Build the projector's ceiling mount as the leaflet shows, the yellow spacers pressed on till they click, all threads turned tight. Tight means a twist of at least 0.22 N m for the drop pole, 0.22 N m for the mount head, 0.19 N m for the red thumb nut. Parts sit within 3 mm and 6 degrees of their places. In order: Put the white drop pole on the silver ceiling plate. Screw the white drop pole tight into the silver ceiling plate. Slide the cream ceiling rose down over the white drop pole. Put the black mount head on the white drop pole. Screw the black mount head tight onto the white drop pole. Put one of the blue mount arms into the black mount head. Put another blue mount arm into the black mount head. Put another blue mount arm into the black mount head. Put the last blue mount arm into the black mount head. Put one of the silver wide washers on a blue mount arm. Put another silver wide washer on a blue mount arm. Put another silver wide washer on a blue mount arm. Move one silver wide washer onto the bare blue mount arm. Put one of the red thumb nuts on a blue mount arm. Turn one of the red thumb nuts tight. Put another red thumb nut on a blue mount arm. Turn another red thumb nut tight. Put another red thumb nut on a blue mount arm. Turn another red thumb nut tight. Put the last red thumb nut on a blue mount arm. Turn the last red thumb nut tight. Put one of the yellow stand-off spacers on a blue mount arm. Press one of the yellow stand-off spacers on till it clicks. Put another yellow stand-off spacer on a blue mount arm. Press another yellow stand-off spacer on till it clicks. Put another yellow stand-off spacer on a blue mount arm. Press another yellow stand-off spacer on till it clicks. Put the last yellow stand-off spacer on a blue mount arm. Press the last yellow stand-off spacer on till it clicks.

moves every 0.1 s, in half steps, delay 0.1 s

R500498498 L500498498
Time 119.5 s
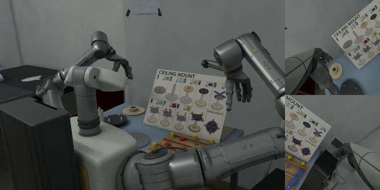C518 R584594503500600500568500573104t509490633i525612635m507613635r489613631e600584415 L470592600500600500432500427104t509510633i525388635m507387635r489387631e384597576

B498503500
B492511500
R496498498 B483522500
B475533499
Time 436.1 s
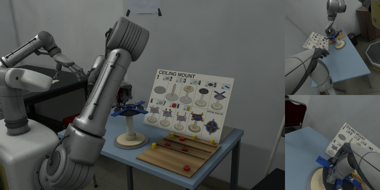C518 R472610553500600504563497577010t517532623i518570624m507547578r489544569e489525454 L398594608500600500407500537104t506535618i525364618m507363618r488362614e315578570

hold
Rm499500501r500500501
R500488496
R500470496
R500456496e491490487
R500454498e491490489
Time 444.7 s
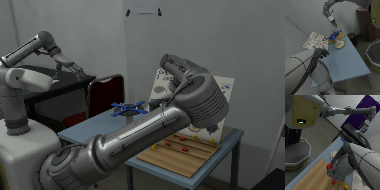C518 R509608505502600501406501535009t516533634i517567635m507549568r489546560e533555416 L398594608500600500407500537104t506535618i525364618m507363618r488362614e315578570

R417454573500440500500t501514496e500528643
R415464575500444500500t501514496e485528645
R411478576500448500500t501514496e465518644
R411488576500454500500t501514496e450510634
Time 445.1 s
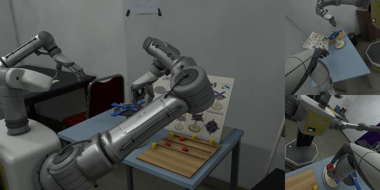C518 R494599519502600501400502497009t516533634i517567635m507549568r489546560e532558438 L398594608500600500407500537104t506535618i525364618m507363618r488362614e315578570

R418496569500462500500t501514496e445506618
R428502560502470500500t501514496e447508598
R450510542502482500500t501514496e462510567
R470516523502492500500t501514496e478512540
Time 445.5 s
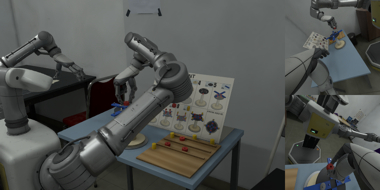C518 R477598534501600501405502469009t516533634i517567635m507549568r489546560e521559462 L398594608500600500407500537104t506535618i525364618m507363618r488362614e315577570

R487510509t501514496e490506521
Rt501514496
Rt501514496
R500500496t501514496
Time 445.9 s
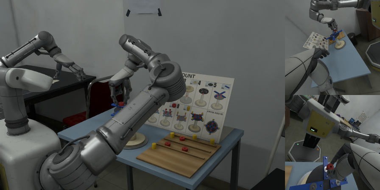C518 R473600537501600502406502465009t516533634i517567635m507549568r489546560e518560467 L398594608500600500407500537104t506535618i525364618m507363618r488362614e315578570

Rt500514496
Rt500514496
Rt500514496
Rt500514496
Rt500514496
Rt500514496
Rt500514496
Rt500514496
Rt500514496
Rt500514496
R500498496t500514496
Rt500514496
Rt500514496
R500498496t500514496
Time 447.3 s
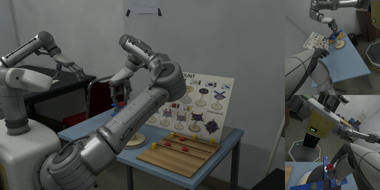C518 R473601537501600502406502466009t516533634i517567635m507549568r489546560e519560467 L398594608500600500407500537104t506535618i525364618m507363618r488362614e315578570

Rt500514496
R500498496500498500500t500514496
R500500496t500514496
R500504498500500500500t500514496
R498506498t500515496
R498508496t500515496
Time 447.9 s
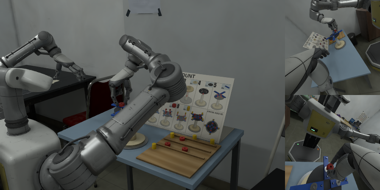C518 R473601537501600502406502465009t516533634i517567635m507549568r489546560e519561467 L398594608500600500407500537104t506535618i525364618m507363618r488362614e315578570

R498508496t500514496
R500508496t500514496
R500508498t500514496
R500508498t500514496
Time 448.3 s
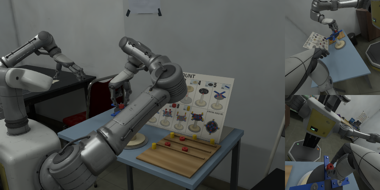C518 R473603537501600502406502465009t516533634i516568635m507549568r489546560e519562467 L398594608500600500407500537104t506535618i525364618m507363618r488362614e315578570

R500510496t500514496
R500510496t500514496
Rt500514496
Rt500514496
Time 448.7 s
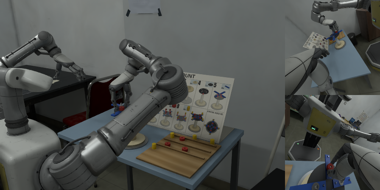C518 R473605537501600502406502465009t516533634i516568635m507549568r489546560e520563467 L398594608500600500407500537104t506535618i525364618m507363618r488362614e315578570

R500500496t500514496
Rt500514496
Rt500514496
Rt500514496
Rt500514496
Rt500514496
Rt500514496
R500500498498518500500t500515495i502486496e508510495
R500500498500548500500t500516495
R502500496500578500500t500516495i502485496
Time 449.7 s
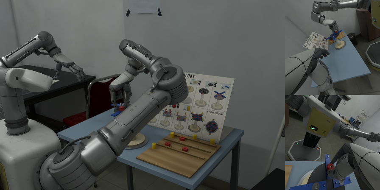C518 R473605537501600501405502469009t516533634i516568635m507549568r489546560e521563466 L398594608500600500407500537104t506535618i525364618m507363618r488362614e315578570

R502500496502602500500t500516495
R502500498502616500500t500515495e515438401
R502500498502622500500t500515495i503485495
R502500496502622500500t500515495e454390408
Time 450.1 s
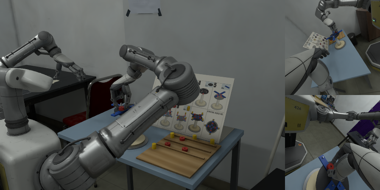C518 R473605537502600500406502535009t516534634i516568636m507549568r489546560e526556450 L398594608500600500407500537104t506535618i525364618m507363618r488362614e315578570

R500500496502620500500t500516495
R500500496502616500500t500516495e362352448
R498500496502612498500t500516496
R499500494502612498500t500516496i501487496
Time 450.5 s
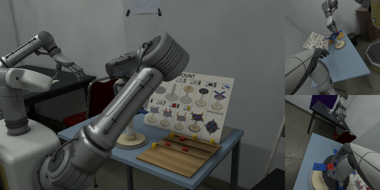C518 R474606537501600497464503593009t516533634i518567635m507549568r489546560e510531435 L398594608500600499407500537104t506535618i525364618m507363618r488362614e315578570

R501498494502618496500t500516495e257402519
R503498494502622496500t501517495e326452533
R502498496502624496500t500516495i502485495e420492547
R502498496502622496500t500515495e488516565
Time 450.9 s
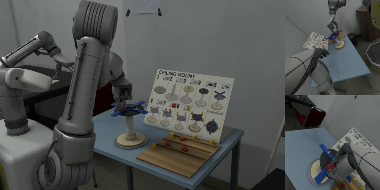C518 R473606537499600497544503590009t516534634i516568635m507549568r489546560e469511437 L397594608500600499407500537104t506535618i525364618m507363618r488362614e315578570

R500498496500622498500t500515495e519532584
R500498496498624498500t500516496i502486496e517542598
R498498496498624498500t500517495
R498498496498622498500t500517495i502487496
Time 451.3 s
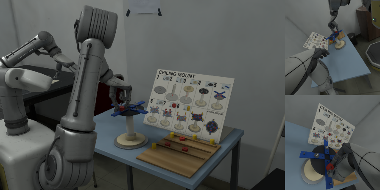C518 R474606537498600500597502524009t516532634i517567635m507549568r489546560e470516451 L398594608500600500407500537104t506535618i525364618m507363618r488362614e315578570

R496498496498622500500t501517495
R498498496498616500500t501518495
R498498498498600500500t500517495
R498498498498578500500t500511497i501491498
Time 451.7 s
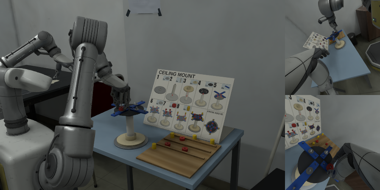C518 R473606536498600501582502442009t516532634i517567635m507549568r489546560e460523467 L398594608500600500407500537104t506535618i525364618m507363618r488362614e315578570

R498496496498544500500t500503499i500498499
R500496496t500499500i500500499
R500494496i500500499
R500492498500490500500t500499500i500501500
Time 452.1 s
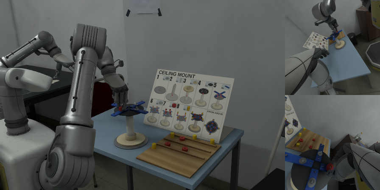C518 R473605536498600501556502417011t515531634i516568635m507549568r489546560e458527474 L398594608500600500407500537104t506535618i525364618m507363618r488362614e315578570

R500492498500464500500e497490488
R502494496500436500500t500497500i500503501e503478470
R500496496500410500500i500504500
R502496496500394500500m500498504r500498505e565472442
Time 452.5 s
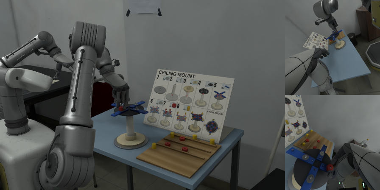C518 R473604537498600500574501432014t515530634i516570635m507549568r489546560e458525470 L398594608500600500407500537104t506535618i525364618m507363618r488362614e315578570

R502498496500388502500t500499500i500502500m500499504
R502500496502386502500m500498508r500499507
R500498498502386502500m500500506r500499506
R498498498502384502500r500499505
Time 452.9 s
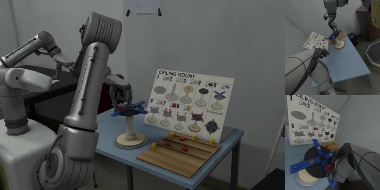C518 R474604536498600498600502503017t515528634i516574636m507547573r489544566e473519456 L398594608500600500407500537104t506535618i525364618m507363618r488362614e315578570

R500498498502384502500m500500502e612522432
R500500498502386502500m500500502
R500500498502386502500m500500502r500500501
R500500498502386504500m500501502e612562454
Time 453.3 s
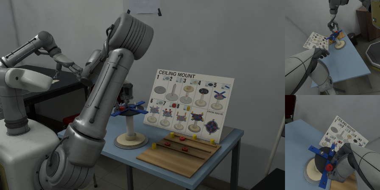C518 R474604537500600497566502575017t515528634i517574636m507546578r489543571e495523442 L398594608500600500407500537104t506535618i525364618m507363618r488362614e315578570

R502500498500386504500
R502498498500388504500
R502498498502388504500m500500501
R502498500502390504500
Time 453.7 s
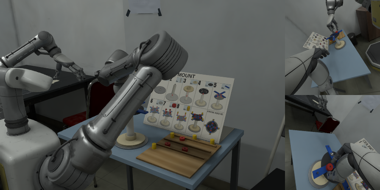C518 R474604537502600496491504600017t515527634i517574636m507547580r489543571e515536435 L398594608500600500407500537104t506535618i525364618m507363618r488362614e315578570

R500498500500390504500
R498498498500388504500e546604572
R496500498497386506500
R496500498497384506500e499582604
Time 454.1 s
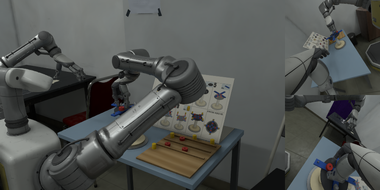C518 R474604537503600499423503564017t515527634i517574636m507547580r489543571e528556443 L398594608500600500407500537104t506535618i525364618m507363618r488362614e315578570

R498502496498384504500
R498502496498388504500t501502500i500498500e462552607
R498504496498402502500t501505500i500495500
R496504496498424502500i500495500
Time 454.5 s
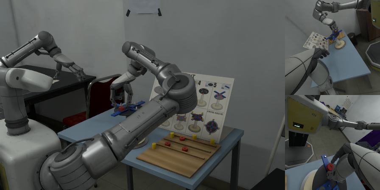C518 R474604537501600501401501489016t515528634i517574636m507547580r489543571e526570463 L398594608500600500407500537104t506535618i525364618m507363618r488362614e315578570

R499504494498456500500t501504500i500494500
Rt500501500i500500499
Rt500505499i500494498m500500499r500500499
R500500496498500500500t501510497i502489497m500500497r500500497
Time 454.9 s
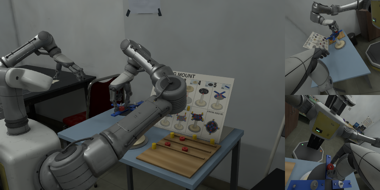C518 R473605537500600501411500454011t515532634i516570635m507547580r489543571e521573472 L398594608500600500407500537104t506535618i525364618m507363618r488362614e315577570

Rt501513496i502485496m500500496
R500498498t501513496r500500497
Rt501513496m500500497r500500497
R500498496500506500500t501513496m500500497r500500497
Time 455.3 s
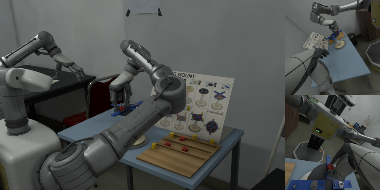C518 R473605537500600500411500454009t516533634i516568635m507547577r489543568e521573473 L398594608500600500407500537104t506535618i525364618m507363618r488362614e315577570

R500498496500532500500t500513496m500500497r500500497e514490475
R500498496500562500500t500513496m500500497r500501497
R500498496502590500500t501514496i503486496m500500497r500501497e541472421
R500498496502606500500t501515496i503485496m500500497r500501497
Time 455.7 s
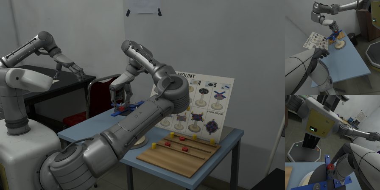C518 R473605537500600499403500474009t516533634i516568635m507547573r489544564e524571467 L398594608500600499407500537104t506535618i525364618m507363618r488362614e315578570

R500498496502612500500t501515496m500500497r500501498e529446398
R500498496502614500500t501515496m500501497
R500498496504616500500t501515496i501485495r500502499e488412405
R500498496504614500500t501515496
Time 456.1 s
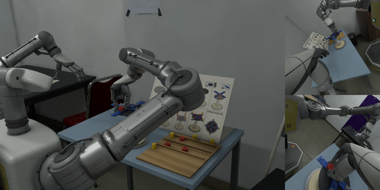C518 R473605537501600498413502549009t516533634i518568636m507548569r489545561e530560448 L398594608500600499407500537104t506535618i525364618m507363618r488362614e314577570

R500498496504610500500t501515495e439390436
R498498498504606500500t501515495
R498498496502606500500t501515495
R498498496502608500500t501515495
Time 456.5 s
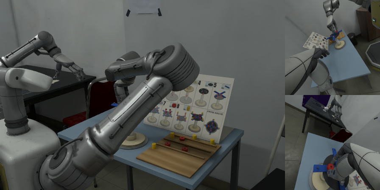C518 R473605537500600499474501596009t516533634i516568635m507548568r489547560e519539434 L398594608500600499407500537104t506535618i525364618m507363618r488362614e315577570

R500498498502610498500t501515496e403430528
R500496498502614496500t501515496
R498496498500614496500t501515496e380444560
R500498498500616498500t501515495
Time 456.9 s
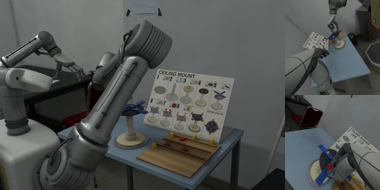C518 R473605537499600500557501582009t516533634i516568635m507548568r489547560e494522441 L398594608500600500407500537104t506535618i525364618m507363618r488362614e315578570

R500496498500616498500t501515495e375472577
R500496498500614496500t501515495
R500496498498614496500t501516496
R500496498498614498500t501516496i502486496e410520586
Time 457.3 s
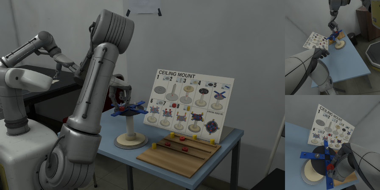C518 R473605537499600501599501514010t516532634i516567635m507548568r489547560e472519456 L398594608500600500407500537104t506535618i525364618m507363618r488362614e315578570

R500496498498614498500t501516496
R500496498498614498500t501516495
R500498498498602500500t501516495
R500498498500586500500t501513496i502488496
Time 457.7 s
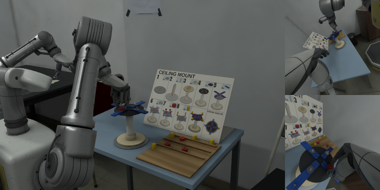C518 R473605537500600500585500447009t516532634i516568635m507548568r489547560e462523468 L398594608500600500407500537104t506535618i525364618m507363618r488362614e315577570

R500496496500554500500t500505499i501495499
R500494498t500499500i500499500e488516519
R500494498t500499500i500501500e491508511
R500494498t500499500
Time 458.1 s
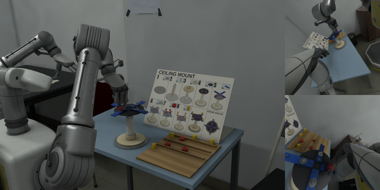C518 R473605537500600500556501417011t515532634i516569636m507548568r489547560e460528474 L398594608500600500407500537104t506535618i525364618m507363618r488362614e315578570

R500494496500478500500t500499500
R500494496500448500500t500498500i500501500
R500494496500418500500t500496500i500504500m500500502r500499502
R498496496500398500500m500499505r500498506
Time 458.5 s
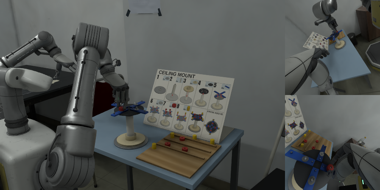C518 R474604537500600500569500428013t515530634i516570636m507548568r489547560e460526472 L398594608500600499407500537104t506535618i525364618m507363618r488362614e315578570

R498498496502390500500m500498508r500497507e544466432
R500498498502386500500m499499508r500498507
R500498498502384500500m500498504r500499505
R498498496502386500500m500500502e595496426
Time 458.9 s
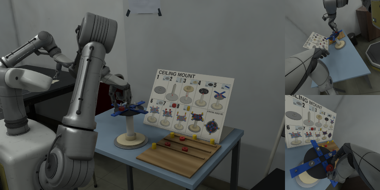C518 R473604537500600499600500495017t515527634i516574636m507546576r489544568e469519458 L398594608500600499407500537104t506535618i525364618m507363618r488362614e315578570

R498500496502386502500m500501502
R498500496502386502500m500501502r500500501e618526432
R500500496502386502500m500501502
R500498496502386502500
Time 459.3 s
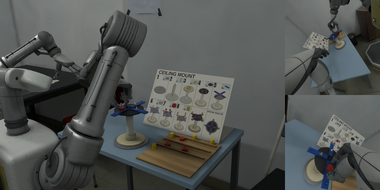C518 R473604537500600499572500569017t515527634i516574636m507547579r489543571e491521443 L398594608500600500407500537104t506535618i525364618m507363618r488362614e315578570

R502498496500386502500e608566457
R502498498500386502500
R500500500502386502500e616616504
R502500498502388504500e623652535
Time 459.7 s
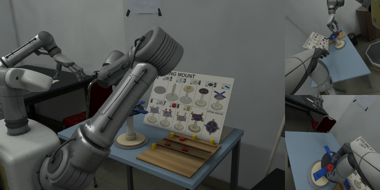C518 R473604537502600499499501600018t515527634i516574636m507547580r489543571e512533434 L398594608500600500407500537104t506535618i525364618m507363618r488362614e315578570

R508500497500388504500
R504498496498386504500
R496498498498384502500
R496500498498386502500
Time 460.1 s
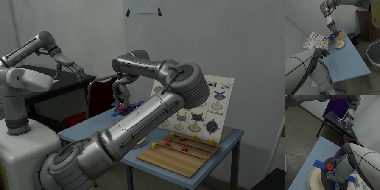C518 R474604537502600500427501569018t515527634i516574636m507547580r489543571e531559442 L398594608500600500407500537104t506535618i525364618m507363618r488362614e315577570

R498502498498384504500e478570611
R500504496496386502500t500501500i500498500
R498504496496398502500t501505500i500494500
R498506498496414500500i500494500e451526580
